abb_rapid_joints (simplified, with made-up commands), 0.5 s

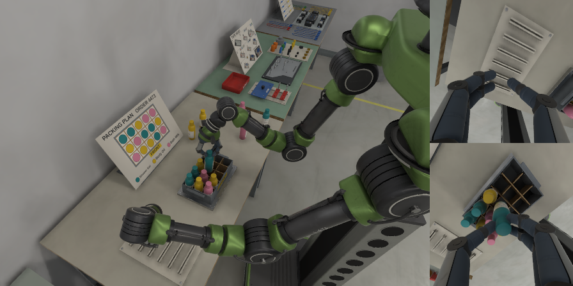R joints -7 9 118 16 -92 159, 528 -138 204, -2 -2 -100, -83 -55 3, 15, tips 0 -16 144, 12 17 146, -12 16 146. L joints 10 31 79 43 -109 98, 639 243 170, 0 0 -100, 6 -100 0, 19, tips 0 19 145, 12 -17 147, -12 -18 147. Torso joints 694. Base. Camera 411 588 1018, 9 -70 -71, -98 -17 4
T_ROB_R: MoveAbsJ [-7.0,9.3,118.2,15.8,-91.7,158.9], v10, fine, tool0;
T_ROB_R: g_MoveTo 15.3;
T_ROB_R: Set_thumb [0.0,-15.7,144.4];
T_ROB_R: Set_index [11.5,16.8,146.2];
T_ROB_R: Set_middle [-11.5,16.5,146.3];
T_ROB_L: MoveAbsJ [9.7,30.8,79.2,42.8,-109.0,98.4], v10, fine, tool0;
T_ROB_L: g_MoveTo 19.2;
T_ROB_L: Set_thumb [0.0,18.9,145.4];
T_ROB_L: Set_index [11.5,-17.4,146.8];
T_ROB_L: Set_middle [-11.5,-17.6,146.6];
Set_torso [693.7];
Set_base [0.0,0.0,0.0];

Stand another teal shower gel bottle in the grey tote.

T_ROB_R: MoveAbsJ [-7.6,4.9,111.5,15.0,-81.4,155.8], v150, fine, tool0;
T_ROB_R: g_MoveTo 0.5;
T_ROB_R: Set_thumb [0.0,-4.7,140.4];
T_ROB_R: Set_index [11.5,5.8,142.2];
T_ROB_R: Set_middle [-11.5,4.5,142.3];
T_ROB_L: Set_thumb [0.0,18.7,145.4];
T_ROB_L: Set_index [11.5,-17.5,146.8];
T_ROB_L: Set_middle [-11.5,-16.8,146.6];
Set_base [-0.1,-0.1,0.0];
